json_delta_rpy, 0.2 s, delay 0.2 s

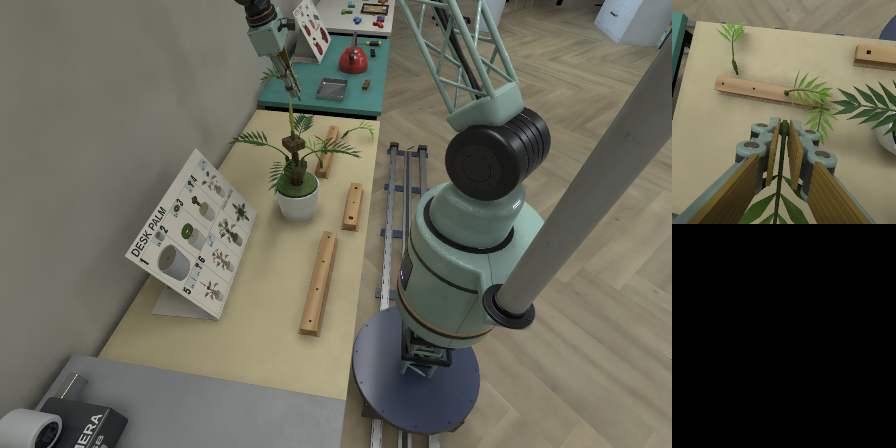R 563 -549 1048, -27 -20 -94, -6 98 -19, 11. Base. Camera 251 574 1583, 9 -68 -72, -99 -15 2

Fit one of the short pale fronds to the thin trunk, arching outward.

{"arm": {"position": {"x": -4.7, "y": 32.1, "z": 12.8}, "rotation": {"roll": 0.5, "pitch": -3.2, "yaw": -7.6}, "grip": 0.00}}
